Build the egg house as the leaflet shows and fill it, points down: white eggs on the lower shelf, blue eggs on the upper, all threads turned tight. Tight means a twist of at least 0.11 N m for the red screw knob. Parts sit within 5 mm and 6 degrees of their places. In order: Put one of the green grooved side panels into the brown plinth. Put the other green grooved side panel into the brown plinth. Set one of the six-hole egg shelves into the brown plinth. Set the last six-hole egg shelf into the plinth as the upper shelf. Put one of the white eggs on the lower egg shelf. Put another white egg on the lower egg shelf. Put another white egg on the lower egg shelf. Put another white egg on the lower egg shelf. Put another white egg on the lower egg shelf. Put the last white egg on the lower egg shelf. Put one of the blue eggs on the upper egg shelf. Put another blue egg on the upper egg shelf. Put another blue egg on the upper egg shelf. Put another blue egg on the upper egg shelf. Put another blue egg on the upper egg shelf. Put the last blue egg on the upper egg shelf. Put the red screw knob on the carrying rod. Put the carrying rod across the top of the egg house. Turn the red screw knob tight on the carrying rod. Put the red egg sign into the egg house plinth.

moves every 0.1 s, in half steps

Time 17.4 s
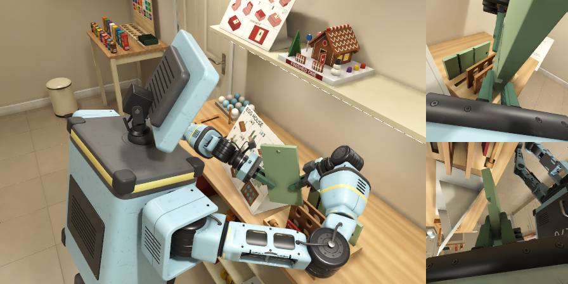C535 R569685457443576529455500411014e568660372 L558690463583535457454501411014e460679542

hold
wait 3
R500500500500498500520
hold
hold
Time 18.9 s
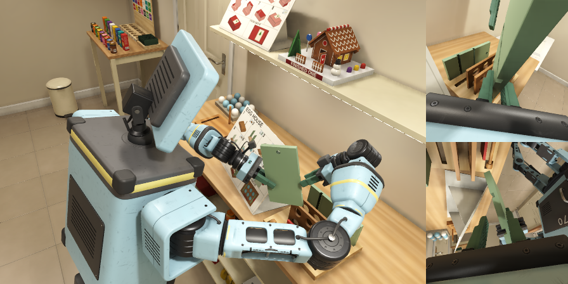C535 R578676454442575531445491417034e569656375 L558689463583535457454501411014e460679542

R521518515475544525500 L479498495512518503500
R519522517473546524500 L465494493517528504500
R515522516476546523500e501502502 L454492493523536508500
R515520516478542521500 L448492494527540509500
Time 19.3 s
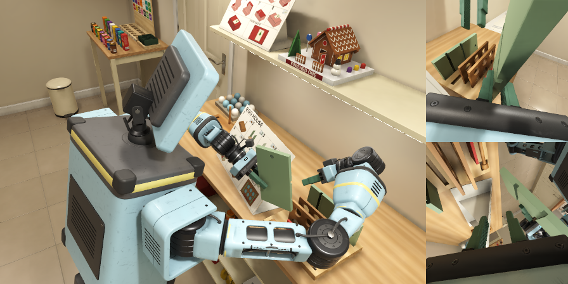C535 R582681458440570538423463448034e569657377 L550688461570546445434511426014e459662547

R516518512479540520500 L451490498525538508500e492382508
R515520514479538520500 L452492501525536508500e491436504
R515518514479540520500 L451494509525532508500
R517520516476544523500 L447496524524526510500
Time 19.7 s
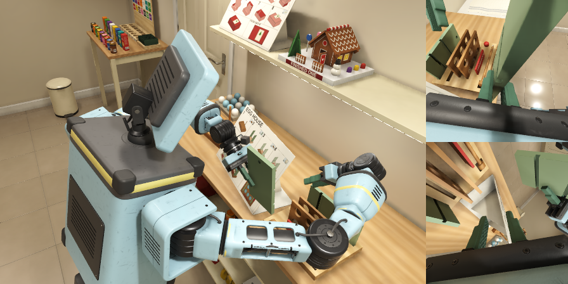C535 R586685461442569544419444480034e569658377 L538687462551562440416518448014e457646549

R519518513475548525500 L447496547523512514500
R518518513475548527500 L447498574521492515500e450458527
R518516513473550526500e501496496 L451504593517478514500e434460535
R518514513473550524500e499494494 L452510604509474513500e423480539
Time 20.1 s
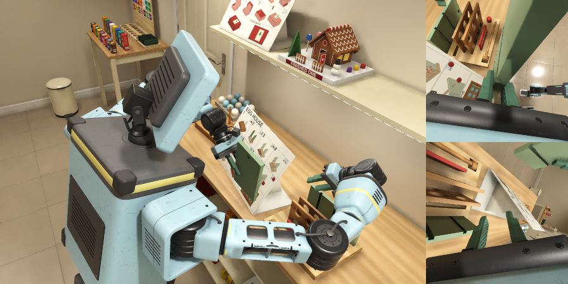C535 R590689464447568551432430522034e569658377 L527688479547575453418516445014e447638554

R518512511475550525500e499496494 L449516607501476513500e411504542
R518514511475550527500e499498496 L448524605493484511500e403524542
R518514511475548527500e501496496 L447528600490490508500e401536536
R518514511475548527500 L447528598488490507500e402542530
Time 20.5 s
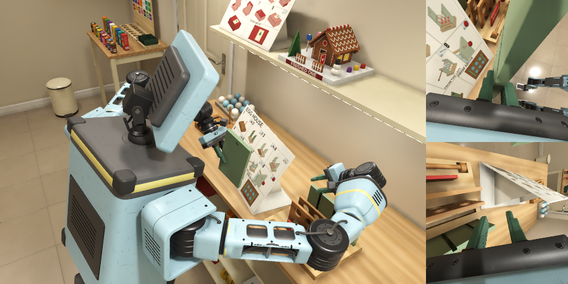C535 R594693467454569556462427557034e569658376 L515693501546576455424507435014e426642563

R518514509475550527500 L450526595488490507500e407538520
R518512509475550527500 L454524586490492508500e417532513
R519516507475548527500 L463520569490494506500e437524505
R521518507474548529500 L475514545493496504500
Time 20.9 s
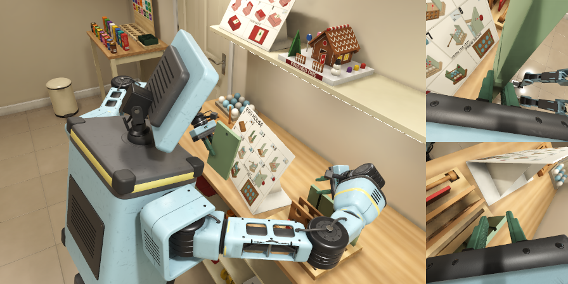C535 R598696469461571558502437578034e569656377 L505698518545575451428498431014e408649565

R523516508474548529500 L488506526
R523518506473548528500 L496502509
R523516506474548529500 L500498502
R521516507474548529500
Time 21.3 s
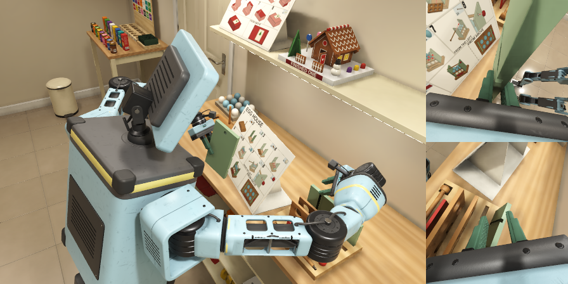C535 R603699470466575556543459580034e569655381 L504698520545575451428498431014e405650565

R521520505473548528500
R521518507474548529500
R523518506474548529500
R521518505474548529500
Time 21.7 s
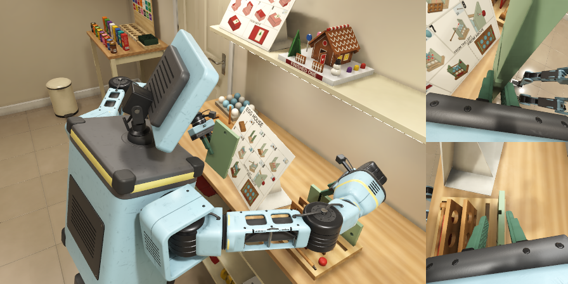C535 R608704472469580552576487564034e569655388 L504698520545575451428498431014e405650565

R517522504478540523500
R512532503486524513500e498504524
R506532501494510507500
R502518500498504501500 L500498500498498500500
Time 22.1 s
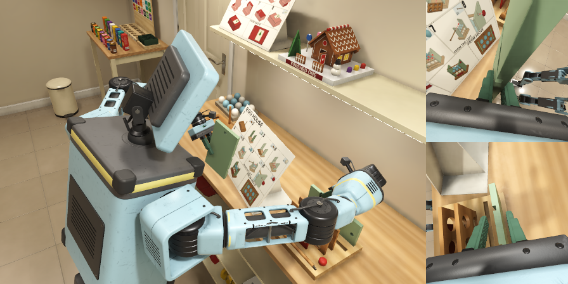C535 R610710472470582549586501551034e569656394 L504699520545575451428497431014e405650566

L500498500
hold
hold
E507503
E529512
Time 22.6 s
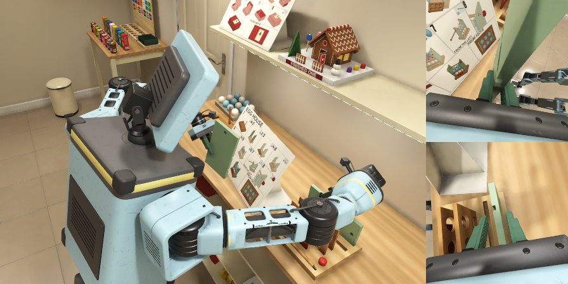C535 R610710472471582549586500551034e569656394 L504699520545575451429497430014e405650566

E559524
E582533
E584535
E564526
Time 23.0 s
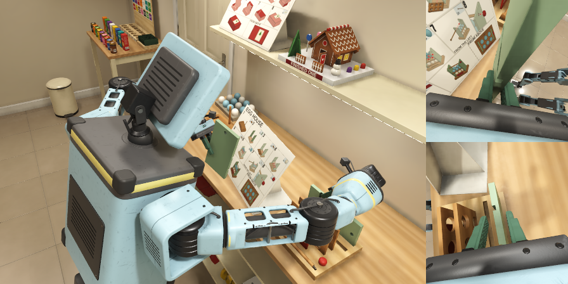C535 R610710472471582549586500551034e569656394 L504699520545575451429497430014e405650566

hold
hold
hold
hold
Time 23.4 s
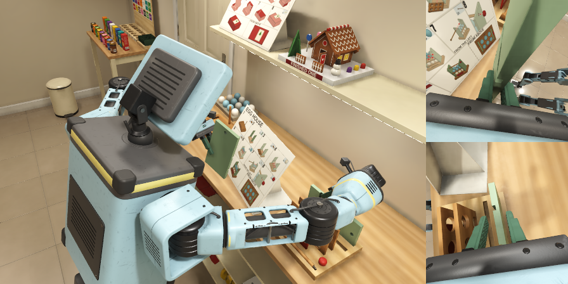C535 R610710472470582549586500551034e569656394 L504699520545575451429497430014e405650566

hold
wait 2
R500510500
R498522499
R500536497
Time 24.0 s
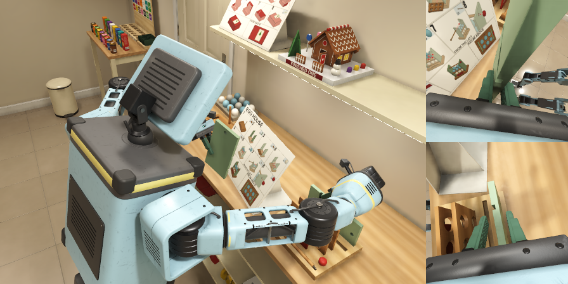C535 R610712472470582549586500551034e569657394 L504699520545575451429497430014e405650566

R501542498
R501536498
R500526500
R500512500
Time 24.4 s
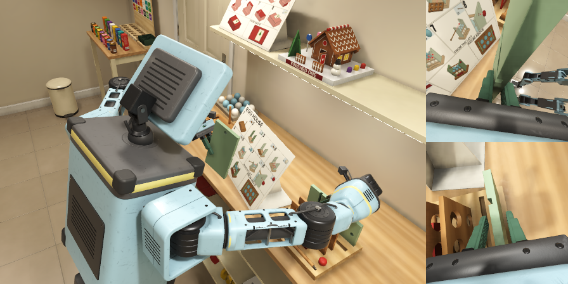C535 R610720472470582549586500551034e568661395 L504699520545575451429497430014e405650566

R498504499500500500466
hold
hold
hold
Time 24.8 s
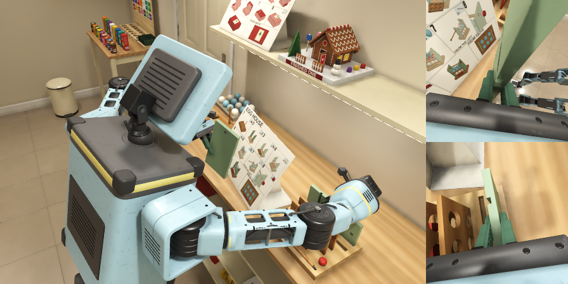C535 R610720472471582549586500551014e568662395 L504699520545575451429497430014e405650566

R500498500 L499498502
R500488500 L495496516498490499500
R499472502 L490492535498478499500
R497446500 L481488564500460500500
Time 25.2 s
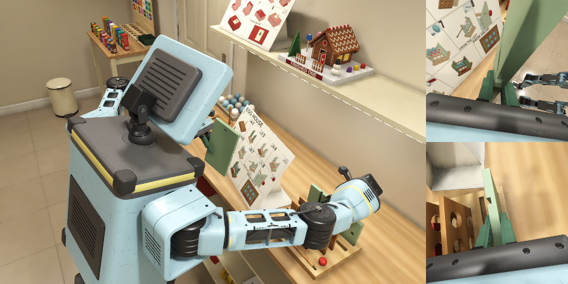C535 R610719472470582549586501551014e569660394 L503698522548575453433497426014e401650565

R498426499 L475486587499448502500
R500408497e502450494 L473486603500444500500e429490490
R500402500e500446497 L474492609504444498500
R500408500e500454500 L474496614511448493500
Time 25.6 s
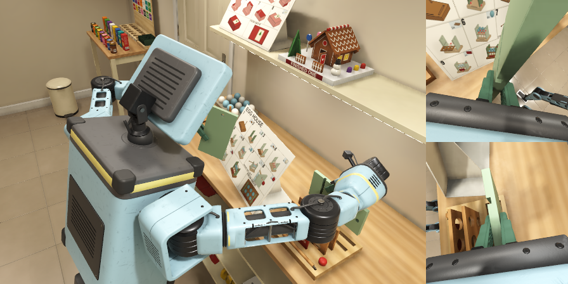C535 R610699472471582549586500551014e569651392 L497695545563575479471498404014e386648563

R498426499e500466503 L476502618515454491500
R500446500e498476503 L483506616514456488500
R500468500e499486504 L492514611513454487500
R500486500e500494503 L505524598507452485500
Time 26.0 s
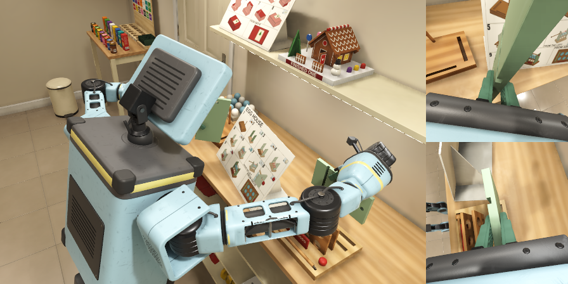C535 R610687472471582549586500551014e569645393 L493698570570571511507509401014e378650560

Re500498500 L519532583502452481500
L533538569499450479500e534528511
L538542555494452478500e546538513
L533536539495462481500
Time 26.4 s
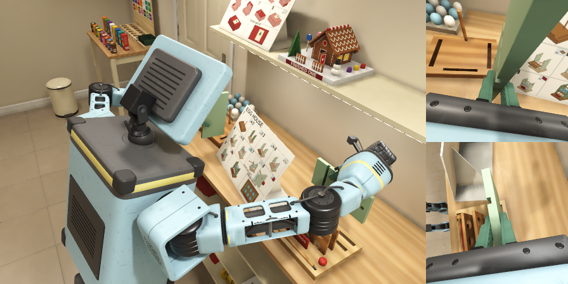C535 R610687472471582549586500551014e569645393 L498706587570561537544504410014e384656562

L524522524495474486500
L513510510498486493500
hold
hold
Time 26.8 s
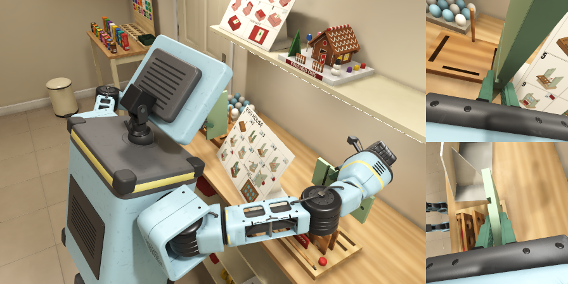C535 R610686472471582549586500551014e569645393 L501709590568557545555499417014e389659563

hold
L515504504507500501500
L531508512515500504500
L554510519521500509500
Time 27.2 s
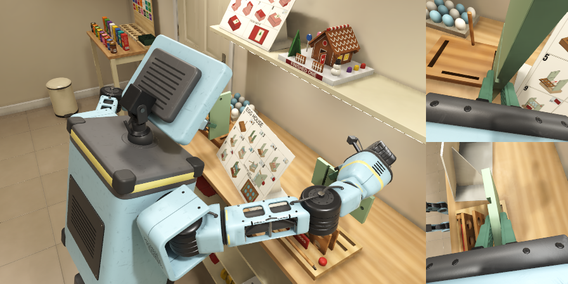C535 R610687472471582549586500551014e569645393 L506710592567556549555507417014e393660564

L569512526527500511500
L572518525527500511500e587512502
L564522525524500508500e580512499
L541522516515500504500
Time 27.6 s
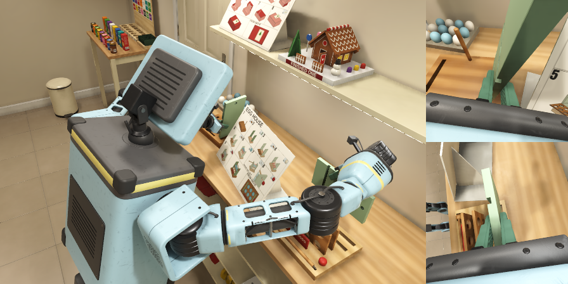C535 R610687472471582549586500551014e569645393 L519714598563552558554525419014e411663565

L515524507
L503512500
L501506496497500498500
L500504497495500496500
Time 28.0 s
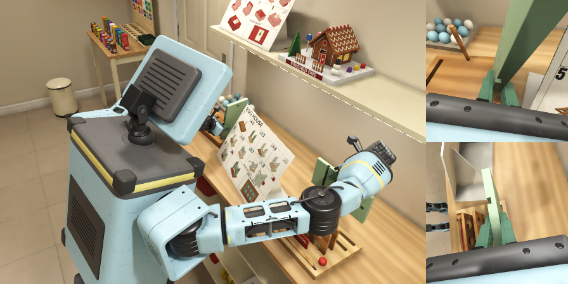C535 R610686472471582549586500551014e569645393 L521717599563551559554526420014e414665565

L498504496492502494500
L495502496489502494500
L494502498488502493500
L493502499486500492500
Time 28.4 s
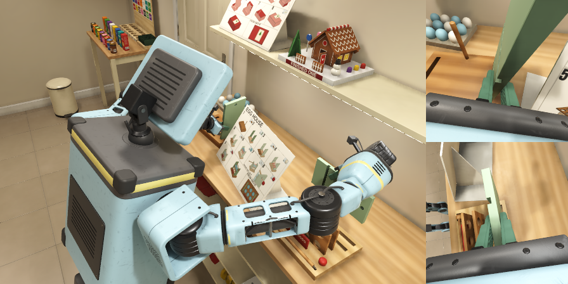C535 R610687472470582549586500551014e569645393 L520718599565552555554519418014e412666565

L492504501487500495500
L493504502485502496500
L496506505484500498500
L498508506486500499500
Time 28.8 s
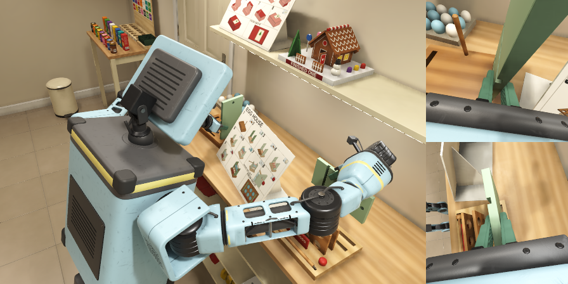C535 R610687472470582549586500551014e569645393 L519719601567555550555509417014e410665565

L498506506487502500500
L497502508488502499500
L497500508490500497500
hold
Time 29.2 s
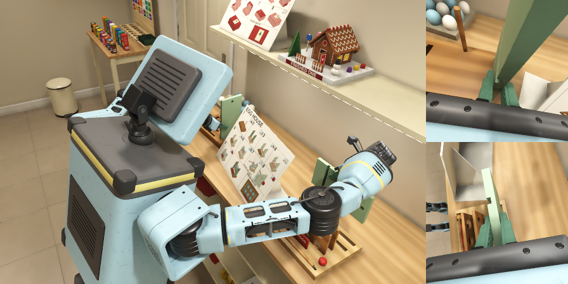C535 R610687472470582549586500551014e569645393 L519719602568558545554502416014e410664565

hold
L500498500501500498500
hold
hold
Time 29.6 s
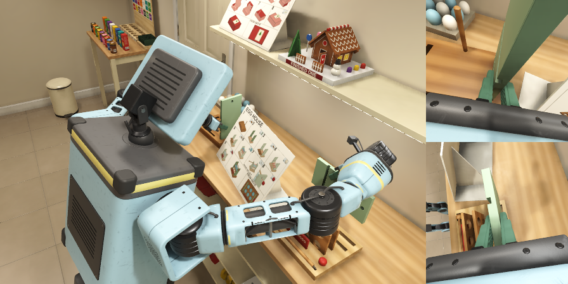C535 R610687472471582549586500551014e569645393 L519720602568558545554501416014e409664565

L499508502
L499518502500500500500
L499522502
R500498500 L500518500
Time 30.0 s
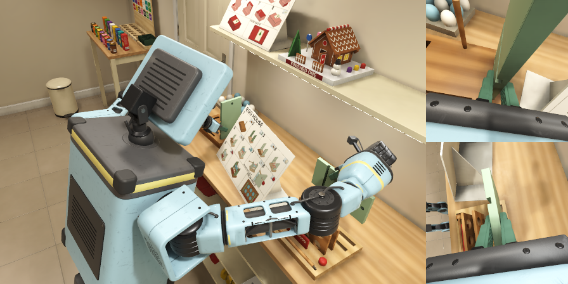C535 R610687472471582549586500551014e569645393 L519723602568558545554501416014e410666565

L500512500
hold
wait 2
L499504502
L497502500
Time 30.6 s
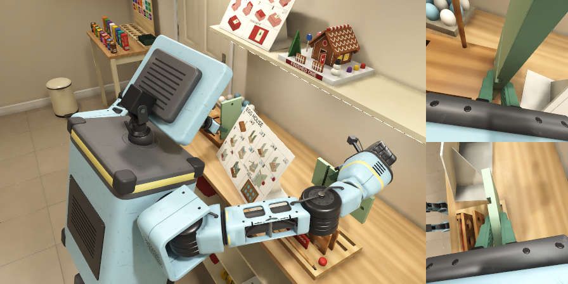C535 R610687472470582549586500551014e569645393 L519724602568558545554501416014e410666565

L488500496500504500500
L475500490500506500500
L463500486500508500500e463486502
L454502484499510502500
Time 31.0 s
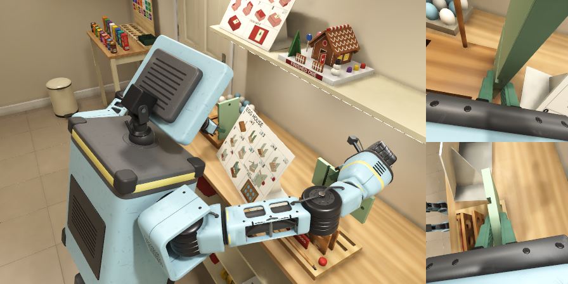C535 R610687472470582549586500551014e569645393 L515723601571557542551501414014e405665565

L451502485500512503500
L451502485500510503500
L451500485500508503500
L451500485502508501500
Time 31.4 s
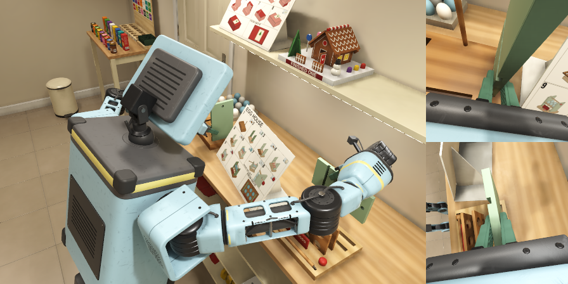C535 R610687472470582549586500551014e569645393 L506724597574558535542501409014e396663564

L450498486502508501500
L450498486502508501500
L451496485502508501500
L451496485500508500500
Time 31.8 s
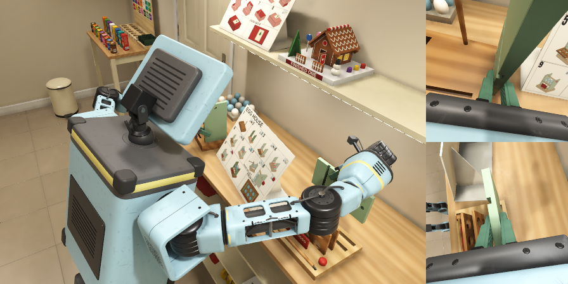C535 R610687472470582549586500551014e569645393 L497724593576558528534501406014e386660563

L453494486501508498500
L454494487501506498500
L460494489502506501500
L468494493502504501500
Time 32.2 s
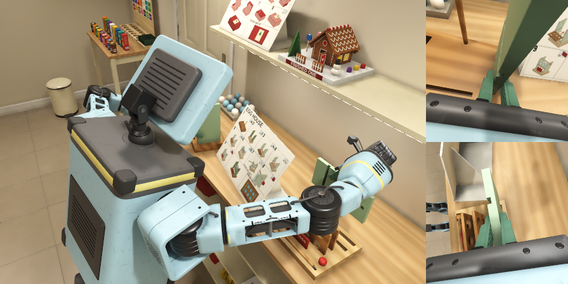C535 R610686472470582549586500551014e569645393 L488724590578558522526501404014e379657561

L480494497
hold
hold
hold
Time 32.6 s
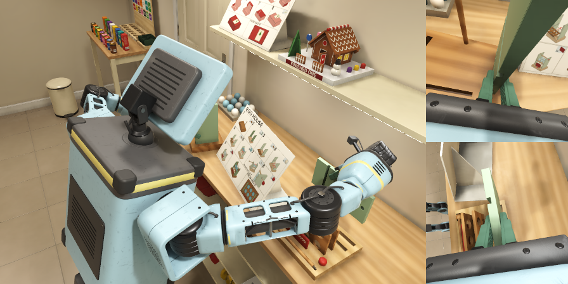C535 R610687472470582549586500551014e569645393 L486724589578558521525502403014e377657560

L499496502
L502498501500498500516
hold
hold
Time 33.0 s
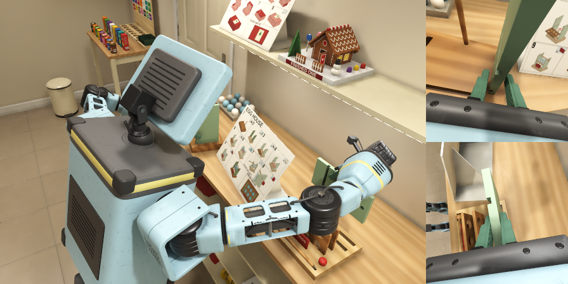C535 R610686472471582549586500551014e569645393 L486724589578558522526502403030e377657560

hold
R497498498 L496498499
R483494492497496498500 L485490496
R465486486491492495500 L473480492
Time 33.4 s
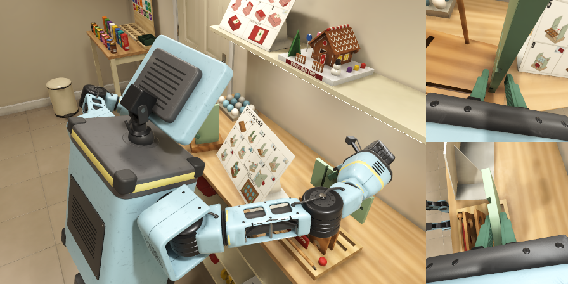C535 R607686471471583547585500553014e569645391 L484723588578559522526502403030e375657559

R435476472485484491500 L458466485499500502500
R411472458478478486500e493458434 L451458475495498506500
R398470446472478483500e487454432 L471462452484496521500
R398474436469480481500e486456441 L493470431473492535500
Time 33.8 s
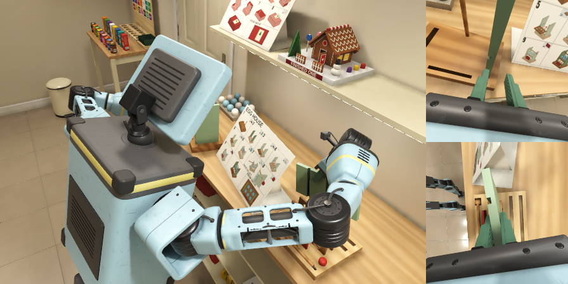C535 R588680460476593528576501565014e568637378 L477714580571568518529496404030e366655555

R403484429466484481500e483460446 L503466428472484536500
R404494425462488480500e483466454 L498464438477478530500
R404504428460494476500e485468471 L495476464486486517500
R409512434458500475500
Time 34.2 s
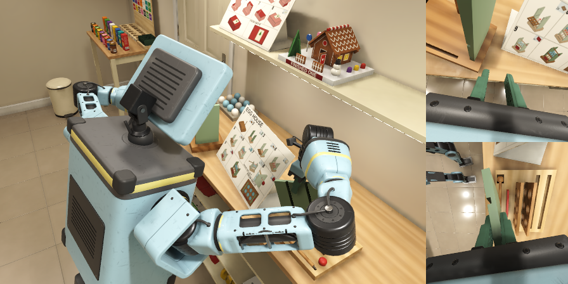C535 R568680444492600500573506569014e564629368 L477708569556582515540489409030e370651557

R431516452466502481500 L500500500
R459514468477502487500 L502500501
R482506484488502493500
R494500495
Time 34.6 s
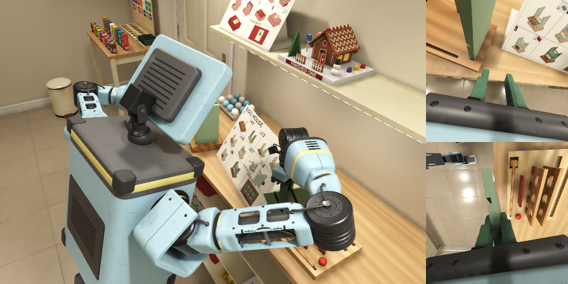C535 R560682438501599486574509566014e563626368 L477708569556582514540488409030e370651557

hold
hold
hold
hold
hold
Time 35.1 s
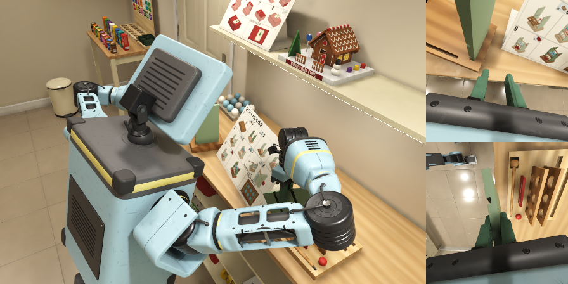C535 R560682438500599486574509566014e563626368 L477708569556582514540488409030e370651557

B500501501
B500504504
B501507509
R499498502 B502511515
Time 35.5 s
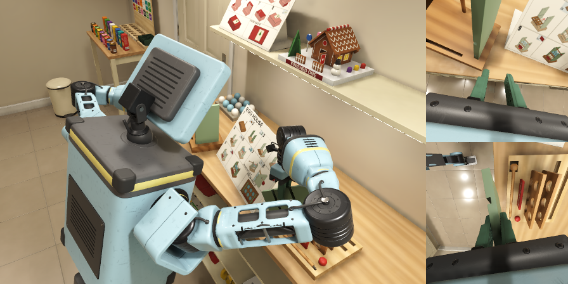C535 R559682442501599486573509568014e563626371 L473708572556582516542489410030e368651557

B502515519
B503519523
B503522528
B503526532
